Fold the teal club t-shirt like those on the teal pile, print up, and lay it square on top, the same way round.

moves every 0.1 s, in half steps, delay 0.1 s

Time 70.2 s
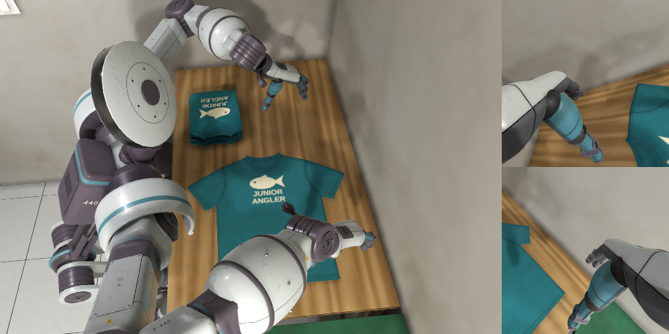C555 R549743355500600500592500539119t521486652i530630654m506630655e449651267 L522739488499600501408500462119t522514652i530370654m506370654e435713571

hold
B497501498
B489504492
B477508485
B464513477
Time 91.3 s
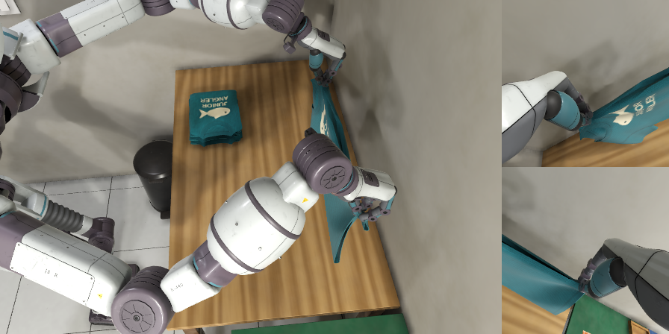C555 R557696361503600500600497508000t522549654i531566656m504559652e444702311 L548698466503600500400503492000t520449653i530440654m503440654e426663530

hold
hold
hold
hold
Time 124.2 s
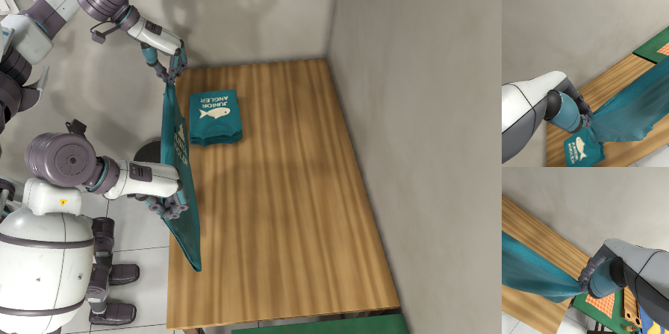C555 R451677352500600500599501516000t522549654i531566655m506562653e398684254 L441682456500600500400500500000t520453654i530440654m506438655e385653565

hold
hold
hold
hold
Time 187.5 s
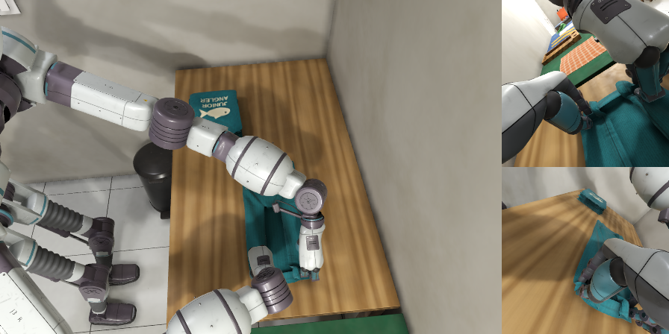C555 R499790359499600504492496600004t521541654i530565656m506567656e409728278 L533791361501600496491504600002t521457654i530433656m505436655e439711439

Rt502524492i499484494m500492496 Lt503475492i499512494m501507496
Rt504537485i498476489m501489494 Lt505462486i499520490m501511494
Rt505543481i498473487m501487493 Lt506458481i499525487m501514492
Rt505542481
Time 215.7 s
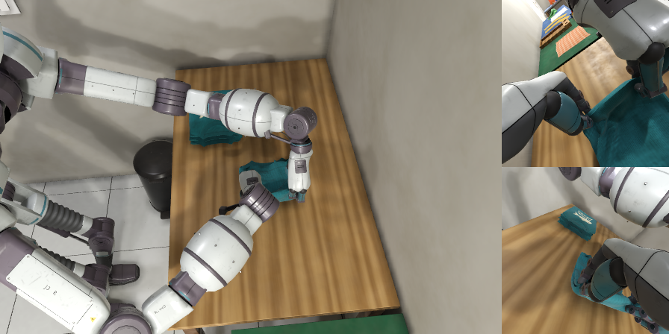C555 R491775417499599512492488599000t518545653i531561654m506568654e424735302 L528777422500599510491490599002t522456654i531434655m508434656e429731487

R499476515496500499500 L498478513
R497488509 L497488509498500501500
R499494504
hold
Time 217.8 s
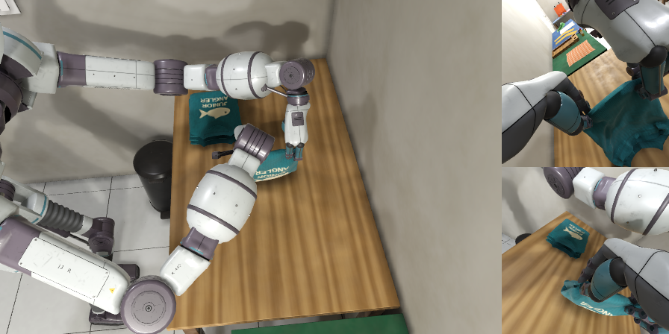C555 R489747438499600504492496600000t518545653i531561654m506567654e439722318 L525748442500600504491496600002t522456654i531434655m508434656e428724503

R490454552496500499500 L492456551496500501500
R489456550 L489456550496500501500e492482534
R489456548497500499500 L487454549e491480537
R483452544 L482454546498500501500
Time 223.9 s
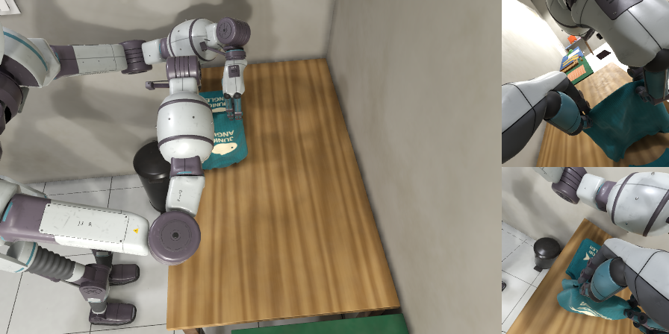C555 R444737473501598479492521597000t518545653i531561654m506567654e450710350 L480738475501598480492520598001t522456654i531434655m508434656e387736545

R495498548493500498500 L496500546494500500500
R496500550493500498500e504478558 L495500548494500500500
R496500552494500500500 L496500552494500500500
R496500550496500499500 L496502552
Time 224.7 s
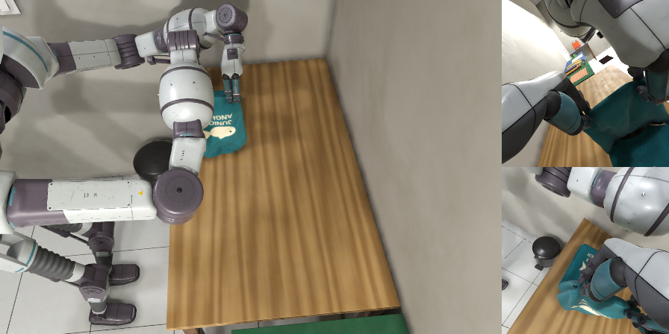C555 R442737492502595470492531595000t518545653i531561654m506567654e451704374 L478739495502597474492526596001t522456653i531434655m508434656e379735551

R497506541497500499500e505452534 L495506542
R497506537497500499500e506442532 L496506539
R497508535497500499500e504450530 L496510537
R498506532e501458529 L497508535502500499500
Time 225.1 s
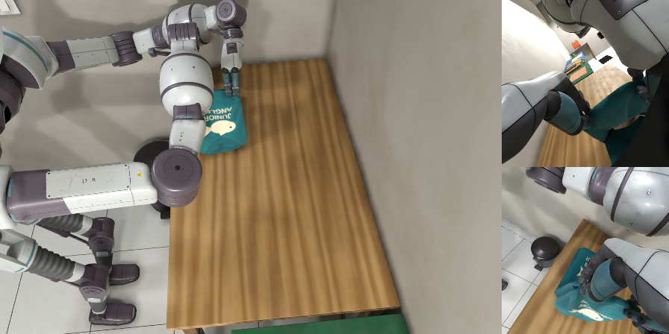C555 R441739500502594467493533594000t518545653i531561654m506567654e451696382 L477740503502597474492526596001t522456653i531434655m508434656e376733554

R497508530500500500500e497468528 L497508530
R498508526500500500500e497474524 L499508528502500499500
R499504522e497478522 L499506522
R497504511500500500500e499486511 L498506513503500501500
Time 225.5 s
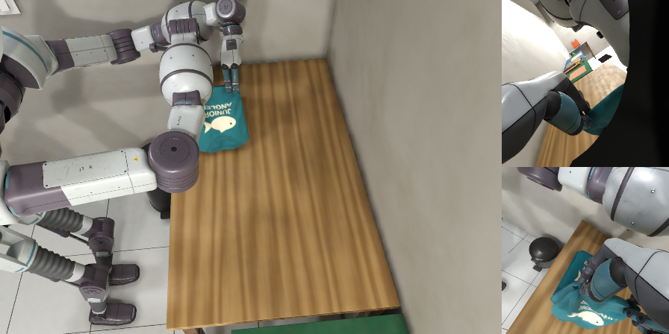C555 R441740506502594466493534594000t518545653i531561654m506567654e451688388 L477742510502597475492525596001t522456654i531434655m508434656e375732555

Re499492504
hold
hold
hold
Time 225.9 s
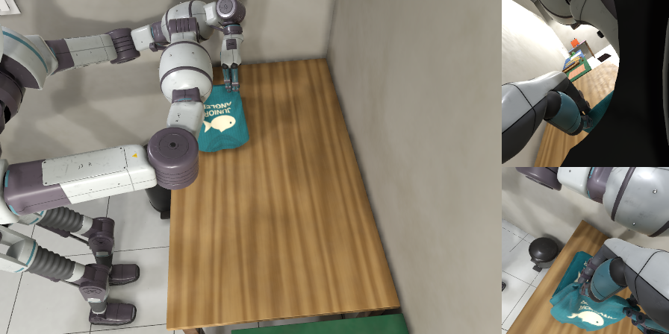C555 R441740507502594466493534594000t518545653i531561654m506567654e451686389 L477742511502597476492524597001t522456654i531434655m508434656e374732556

hold
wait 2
R501506508 L500504506
R499512517 L499510515
R497516524 L497516522502500499500
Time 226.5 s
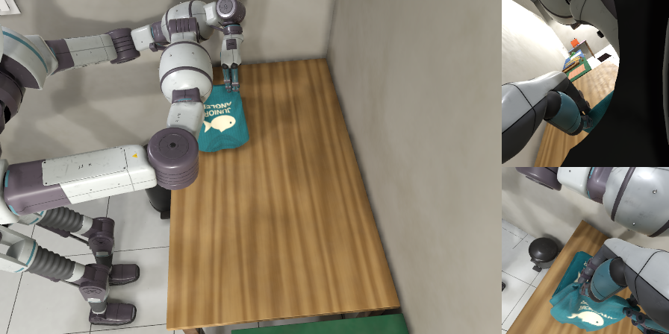C555 R441741508502594466493534594000t518545653i531561654m506567654e451687390 L477742511502597476492524597001t522456654i531434655m508434656e374732556

R497518528 L498518526
R498522532502500499500 L497520528504500501500
R496526533 L497522530504500501500
R496528533504500499500 L496526533504500501500
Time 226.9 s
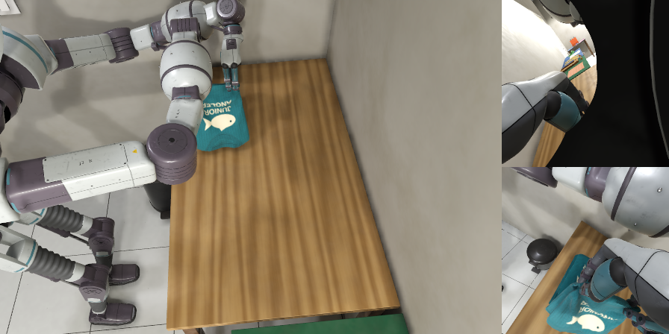C555 R440744514502594466492534594000t518545653i531561654m506567654e449689395 L476746516502597478492523597001t522456654i531434655m508434656e373731557

R497530535 L496528533504500501500
R496530537504500501500 L496528533506500500500
R497532537504500501500 L497528535506500500500
R497532535506500500500 L497530535506500500500
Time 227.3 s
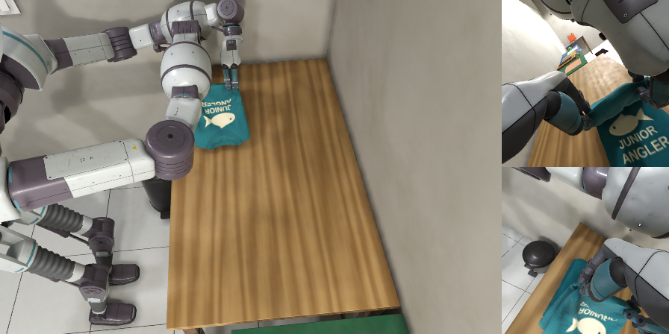C555 R440750521502595468493532595000t518545653i531561654m506567654e446693401 L476752523502598481492519598001t522456654i531434655m508434656e371731558

R496532531506500500500e489514518 L498532532506500500500
R497532530508500499500 L497532530509500501500
R497530528508500499500 L497532530509500501500
R498532526508500499500 L497532528509500501500e492492509
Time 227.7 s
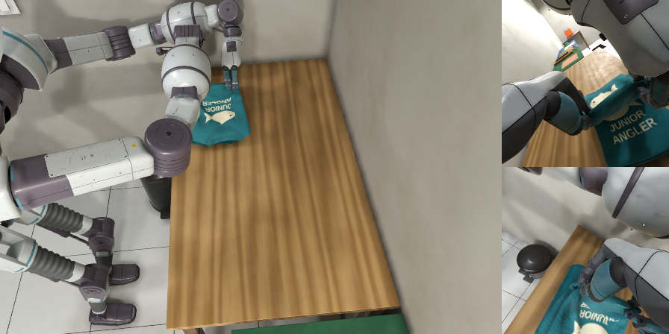C555 R439757528502596472492528596000t518545653i531561654m506567654e443696406 L475758530501599485492515599001t522456654i531434655m508434656e370731558

R497530524508500499500 L496532527506500500500
R497528522508500499500 L497530524506500500500
R499524522506500500500 L497528522506500500500
R499524517506500500500 L498526520506500500500
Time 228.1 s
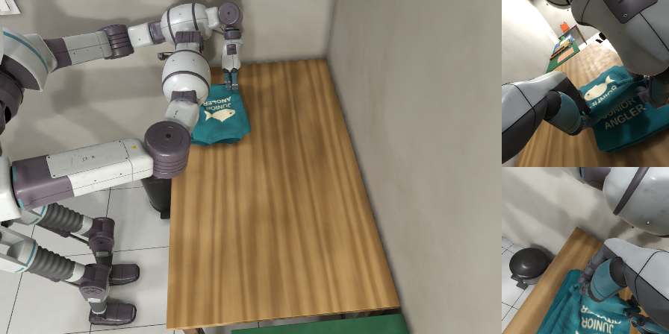C555 R439764534502598478492522597000t518545653i531561654m506567654e441702408 L475765537501600491492509599001t522456654i531434655m508434656e368730560

R498524513506500500500 L497524518504500501500
R499520511506500500500 L499522515504500501500
R499514509504500501500 L499518511
R500508506
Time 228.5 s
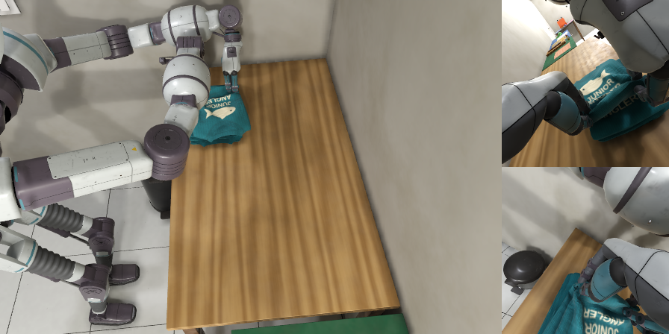C555 R438768537501598481492519598000t518545653i531561654m506567654e440705409 L474770540500600494492506599001t522456654i531434655m508434656e368730560

R501504502502500499500
L500500500
hold
hold
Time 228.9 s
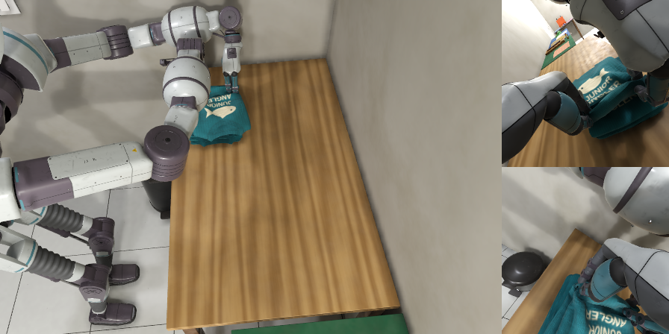C555 R438769537501598483492517598000t518545653i531561654m506567654e439706409 L474771541500600494492506599002t522456654i531434655m508434656e368730560

hold
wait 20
R499500504 L501502502502500499500
R499502509498500501500 L499502504504500501500
R497504511 L498504507506500500500
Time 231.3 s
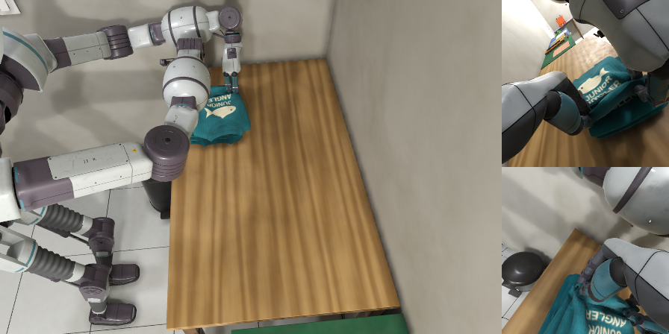C555 R438769538501598483492517598000t518545653i531561654m506567654e439706409 L474771541501600495492505600002t522456654i531434655m508434656e368730560

R498504513 L499504509509500501500
R499504515 L499506509509500501500
R497504518497500499500 L501504508509500501500
R497506518 L499506511509500501500
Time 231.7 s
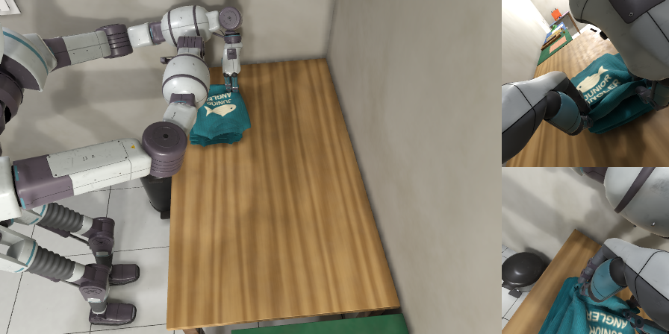C555 R438770541501598482492518598000t518545653i531561654m506567654e437706412 L474772543500600501492499600002t522456654i531434655m508434656e368729560

R498506520 L499504511509500501500
R499504517e491492522 L499506509508498499500
R499504515498500501500 L500506506508500499500
R498502513 L500506506507500502500
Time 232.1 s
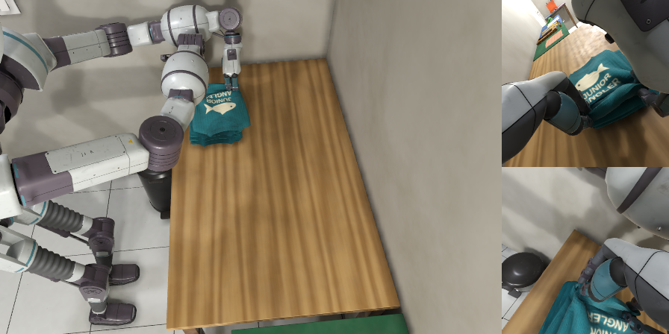C555 R438771544501598480492520598000t518545653i531561654m506567654e435706417 L474773545500600507491493599002t522456654i531434655m508434656e367728561

R497506511 L500506506505500503500
R502502506499500498500
L499502503502500499500
hold
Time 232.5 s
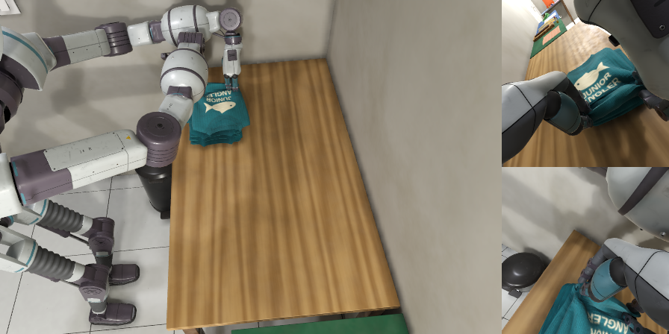C555 R438772546502598479492521597000t518545653i531561654m506567654e433705420 L474773546499599510491490599001t522456654i531434655m508434656e368728561

hold
L501502502
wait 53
R498502501504500501500 L498502501
R497502499511500501500 L496504501
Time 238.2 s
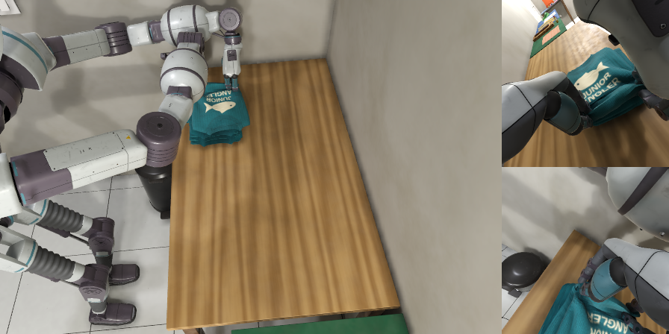C555 R438771546502598479492521598000t518545653i531561654m506567654e433705420 L474773546499599510491490599001t522456654i531434655m508434656e367728561

R496504495515500501500 L494506500
R494504494518500503500 L493506498
R492504496516500503500 L493506498
R493502498513500502500 L494506500
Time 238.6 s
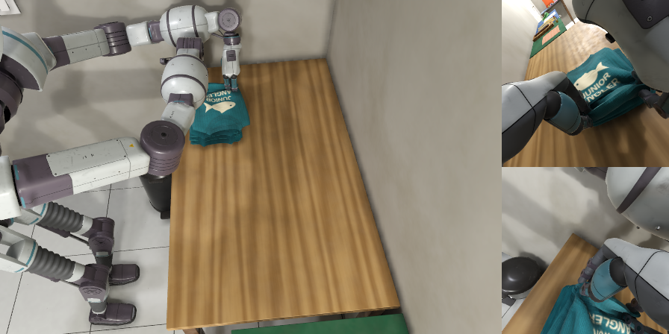C555 R437772545501599489492511599000t518545653i531561654m506567654e436709414 L473774546499599510491490599001t522456654i531434655m508435655e366728561

R496502499
hold
hold
hold
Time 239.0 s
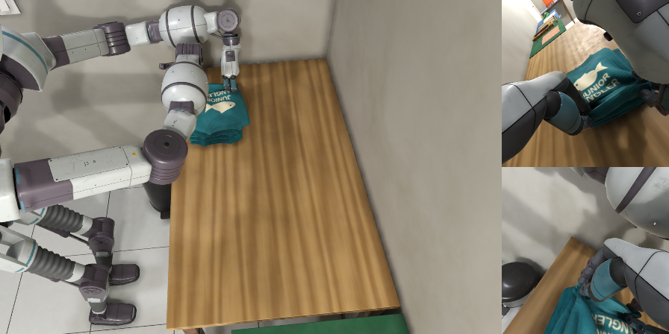C555 R436772545500600494492506600000t518545653i531561654m506567654e437711410 L472774545499599510491490599001t522456654i531434655m508435655e366728562

Rt508536485i498482491m501489495 Lt504463484i498523489m499513493
Rt506519493i499497497m500499498 Lt501481492i499509495m498502496
Rt504498499i499513500m500510500 Lt500501498i500490500m499489499
Rt504490500i500518501m500513500 L498504501t500509500i500484501m500485500
Rt504487501i500517501m500511501 Lt500511501i500486500m500486501
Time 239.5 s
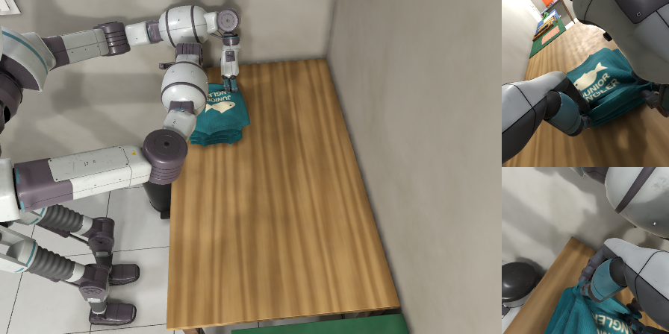C555 R436772545500600494492506600001t518547652i530566654m506572654e437711410 L472774546499599510491490599004t522456653i530431655m506431654e366728562

Rt502487501 Lt500510501i500488500m500489501
Rt500496500i500503500m500501500 Lt500503500i500490499m500492500
Rt499500500i500499500 Lt500499500m500494501
Li500495501
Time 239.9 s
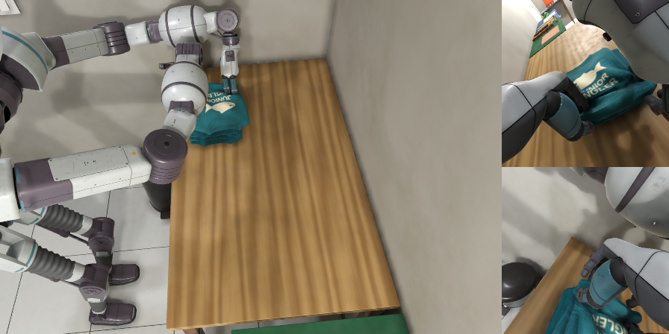C555 R436772545500600494492506600028t522533653i530582654m506582655e437711410 L472774546499599510491490599029t521466653i530418653m506417653e366728562

Rt500502500
Rt501508498i500496499m500497499 Lm500498502
Rt501513497i500493498m500495499 Li500499501m500499502
R502500499502500499500t501512497i500493498m500496499
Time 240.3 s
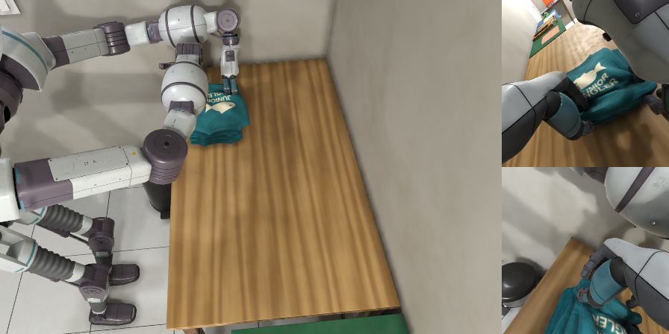C555 R436772545500600494492506600023t522537653i530580654m506581654e437711410 L472774546499599510491490599028t521465653i530416654m506417654e366728562

R501498502504500501500t500506499i500497499 L500502500i500499501m500499501
R501494502504500501500t500500501 L501498502i500500501m500499501
R501490502504500501500t500497501i500502501 L501492502503500501500
R501484502504500501500t500496501 L501486502504500501500m500500501
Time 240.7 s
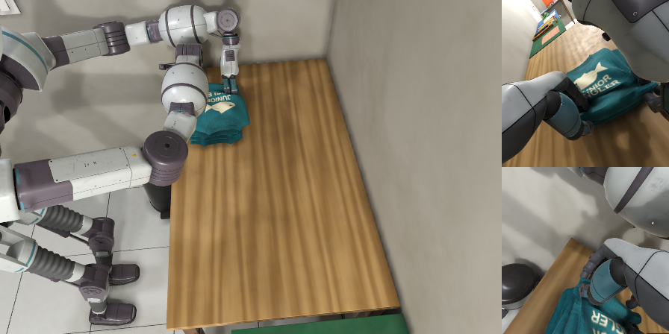C555 R436771546500600497492503600010t522545651i530574653m506577653e437712409 L472774546499599510491490599027t521465653i530417655m506417655e366727562

R501478502i500502501m500500501 L501480502i500501500m500501500
R500470500503500501500t500497501 L501472502502500499500i500502500m500502499
R501466496i500501501e511480490 L502466499502500499500
R501464491502500499500t499493501i500504501m500504500 L504464499503500501500
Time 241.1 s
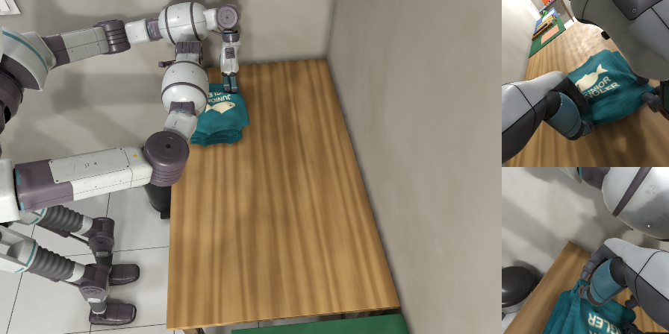C555 R436767546500600499492501600014t522542652i530577654m506577654e438711408 L472770546499599512491488599026t521465653i530418655m506418655e366726562

R501460489502500499500 L505462496
R501462483 L506460494
R502464474 L509460489
R503466463 L513462483
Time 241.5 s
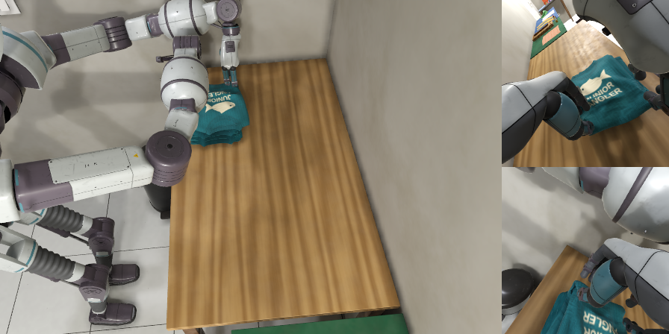C555 R436759544500600500492500600024t521536653i530580655m506581654e441707405 L473762546499599514491486599026t521465653i530419655m506419655e368724563

R504468456 L515464474497500499500
R504472450e524486452 L518468471
R502476449e522486451 L517470469496500499500
R501482453e520480453 L516478472
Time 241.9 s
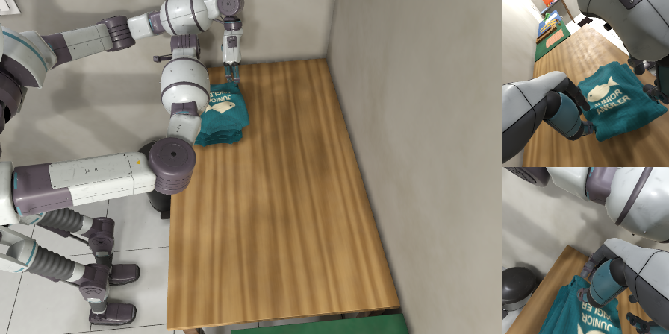C555 R436753535500600500492500600025t521535653i530580655m506581654e445704396 L476754541499599513491487599026t521465653i530419655m506419655e372723562

R503486459e522464459 L515480474
R503492472e518464471 L511490482498500501500
R502496487e508478487
hold
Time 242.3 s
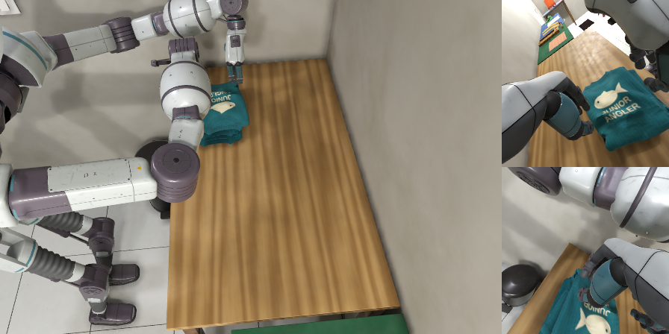C555 R437750526500600500492500600025t521535653i530580655m506581654e449699388 L479751536499599511491489599026t521465653i530419655m506419655e376723560

R498502501
L500500500
hold
hold
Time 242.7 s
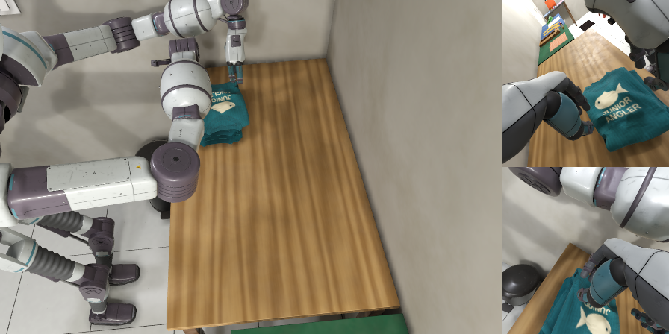C555 R437750526500600500492500600025t521535653i530580655m506581654e450698387 L479750536499599510491490599026t521465653i530419655m506419655e376723560

hold
L500500500
hold
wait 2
R504498488 L503496497500496500500
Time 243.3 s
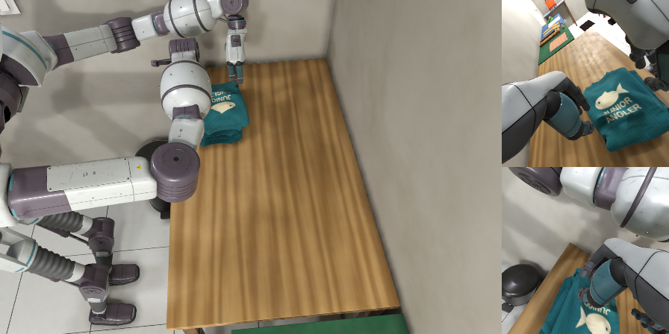C555 R437750526500600500492500600025t521535653i530580655m506581654e450698387 L479750536499599510491490599026t521465653i530419655m506419655e376723560

R509496476 L506492494498492501500
R516494465 L508488491497488499500
R518492460 L509488489497484499500
R521492455 L509486491498482501500
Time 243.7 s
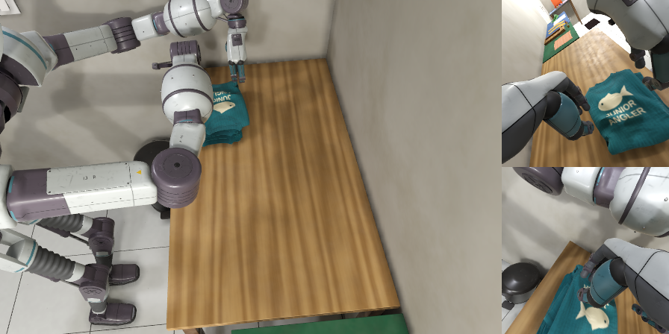C555 R439749521500600500492500600025t521535653i530580655m506581654e451698383 L480748534499600509485491598026t521465653i530419655m506419655e376723560

R522494453 L511486490498480501500
R525496449e510494448 L513484487497478499500
R528498446e510494446 L515486487497476499500
R532498443e509496444 L515484487497476499500
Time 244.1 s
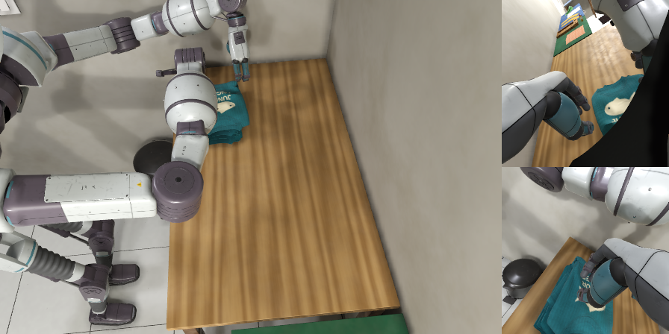C555 R444748511500600500492500600025t521535653i530580655m506581654e452698373 L483745532497600507470492595026t521465653i530419655m506419655e376723560

R534498442e506500443 L515486487497474499500
R535498440e504500442 L516486486497474499500
R537500441e502500442 L516486486497472499500
R539502441e500502443 L516488486497472497500
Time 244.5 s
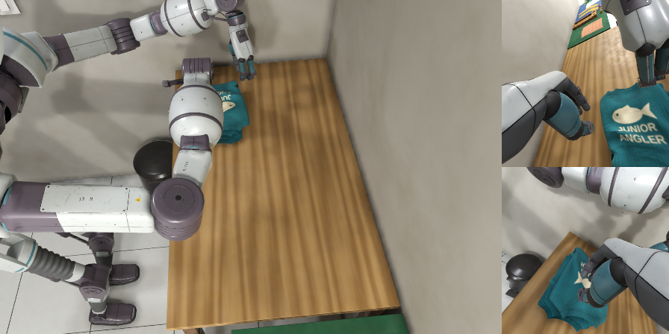C555 R450747499500600500492500600025t521535653i530580655m506581654e454697361 L486742529497600505453494588026t521465653i530419655m506419655e375724560

R540504442e499502446 L516492486497472497500
R541506444 L519490487497472497500
R543510446 L519490487497472499500
R543514446 L519492487499472498500
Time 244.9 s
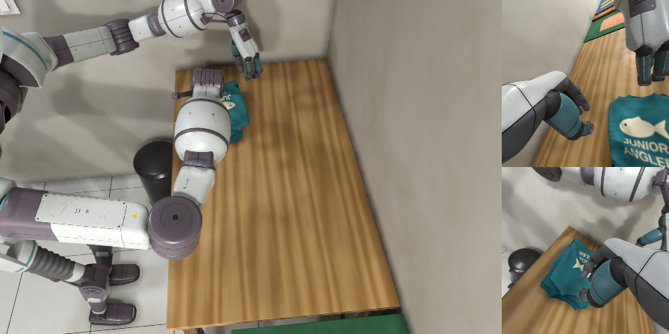C555 R459748487500600500492500600025t521535653i530580655m506581654e454698350 L489740526497600503436496577026t521465653i530419655m506419655e374725560

R544516448 L519492487499472496500
R543520452 L517494488499472496500
R542520454e495504466 L516494491497474499500
R539518460 L516496491499476498500e498498501
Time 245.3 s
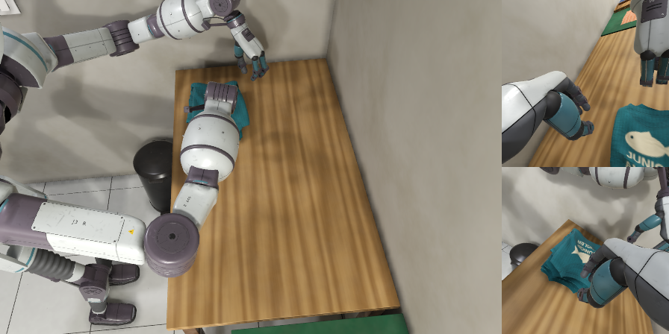C555 R468751476500600500492500600025t521535653i530580655m506581654e452700341 L493739523498600501422498562026t521465653i530419655m506419655e374726559

R540518461 L514496491499478498500
R535518467 L513496494499480498500
R530520471 L513498494499482498500
R528516476 L511500494499484498500
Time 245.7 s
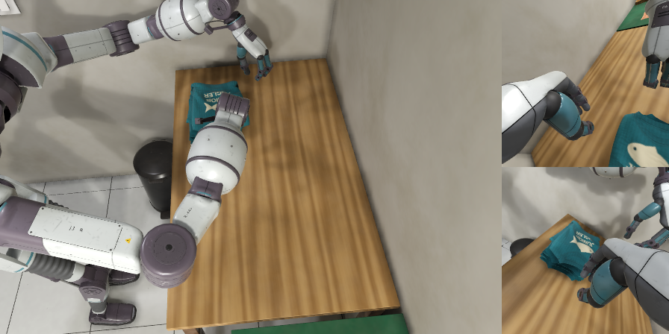C555 R475755469499600500492500600025t521535653i530580655m506581654e451701335 L496738522499600500413499549026t521465653i530419655m506419655e374726559

R523512480 L509500495499486498500
R513506487 L506500498
hold
hold
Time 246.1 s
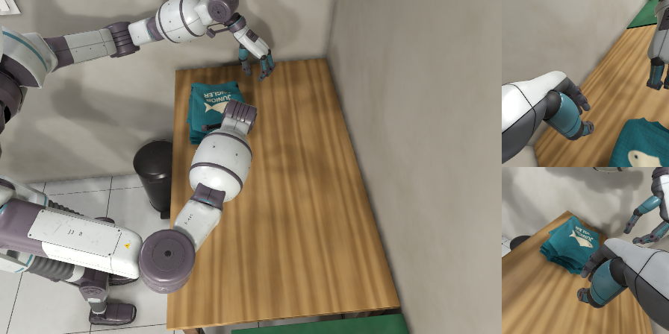C555 R479757465500600500492500600025t521535653i530580655m506581654e450703333 L498738521500600500409500542026t521465653i530419655m506419655e375727558

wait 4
L499502503
hold
hold
hold
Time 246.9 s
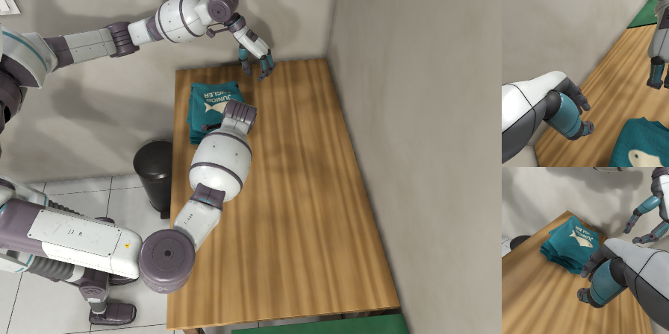C555 R479757465500600500492500600025t521535653i530580655m506581654e450703333 L498738521500600500409500542026t521465653i530419655m506419655e374727558

R495502510t500498500i500502500m500501500
R488502521502500499500i500503500m500502500
R481502532504500501500i500502500
R477502537
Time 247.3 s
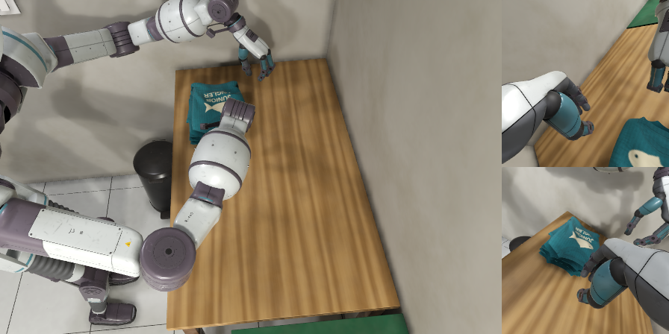C555 R477757469500600501492499600028t521534653i530583655m506583654e450704335 L498738521500600500409500542026t521465653i530419655m506419655e374727558

R472504541504500501500e504504524
R468506544504500501500
R463506548504500501500
R460508551506500500500
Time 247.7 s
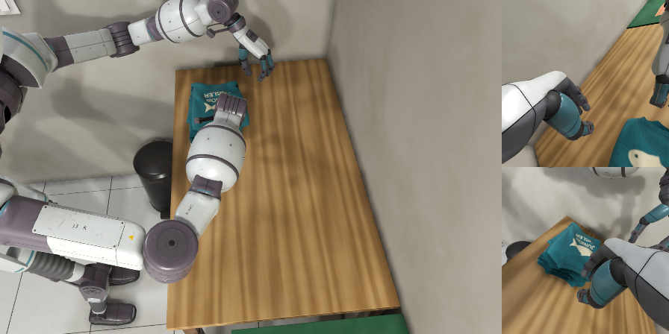C555 R472758477499600504492496600029t521534653i530583655m506583654e451705339 L498738521500600500409500542026t521465653i530419655m506419655e375727558

R458510550
R458512550506500500500
R458512550e500510532
R453514549504500501500e498510532
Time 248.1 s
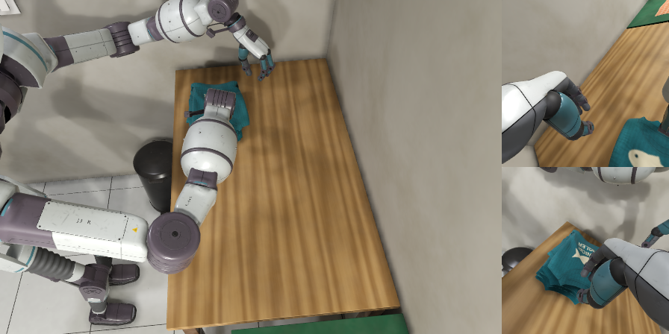C555 R463760488499600508492492599029t521534653i530583655m506583654e451708346 L498738521500600500409500542026t521465653i530419655m506419655e375727558

R449512551506500500500e498514532
R445514550506500500500
R449520544
R458518537504500499500
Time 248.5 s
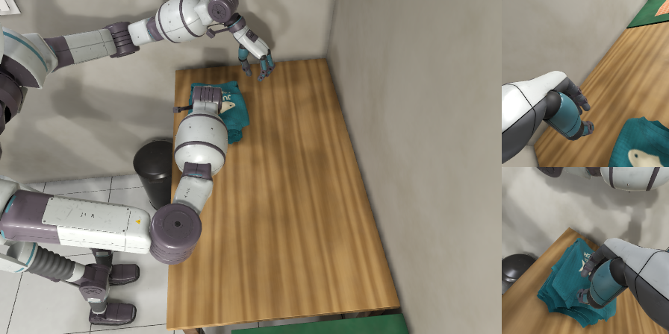C555 R452764498499599510492489599029t521534653i530583655m506583654e450711353 L498738521500600500409500542026t521465653i530419655m506419655e375727558

R472524524
R481530513
R492534507
R497536503
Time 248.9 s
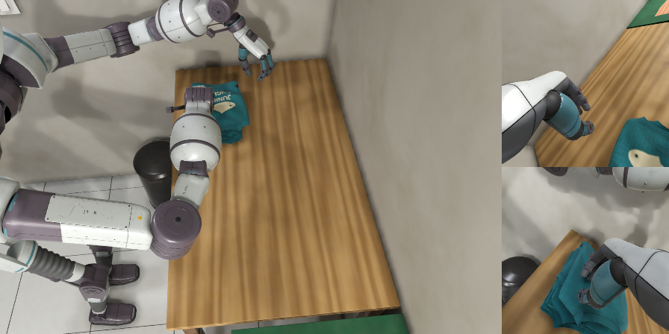C555 R447769503499599512492488599029t521534653i530583655m506583654e449715358 L498738521500600500409500542026t521465653i530419655m506419655e375727559

R500524500
hold
hold
hold
hold
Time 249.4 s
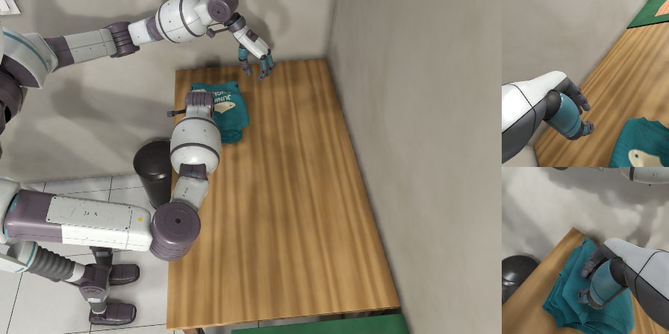C555 R447773503499599512492488599029t521534653i530583655m506583654e448718358 L498738521500600500409500542026t521465653i530419655m506419655e375727559

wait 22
R500504500
R500506500
R500508500
R500506500
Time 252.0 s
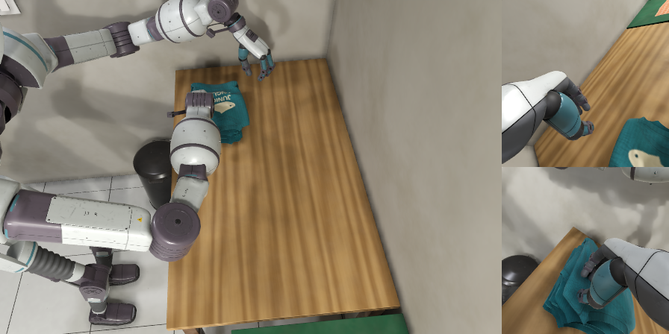C555 R447773503499599512492488599029t521534653i530583655m506583654e448718358 L498738521500600500409500542026t521465653i530419655m506419655e375727559

hold
R500502500
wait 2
R500502500t501503500i500496500m500497500
R500504500t501504500i500495500m500496500
Rt500504500i500494500m500496500
